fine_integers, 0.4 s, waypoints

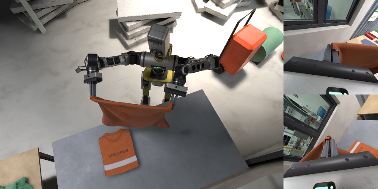R 556 -317 1523, 92 19 -34, -5 -82 -58, 4. L 557 121 1523, 93 -13 -34, -14 -99 0, 3. Base. Camera 956 66 2430, -44 -11 -89, -18 98 -4
55610,-31681,152337,-21858,5057,-14232,421,55666,12091,152312,24998,-1699,17582,257,0,0,0

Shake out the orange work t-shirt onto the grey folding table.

55635,-31764,152336,-21819,5120,-14227,0,55686,12155,152318,25008,-1680,17589,0,1060,0,0
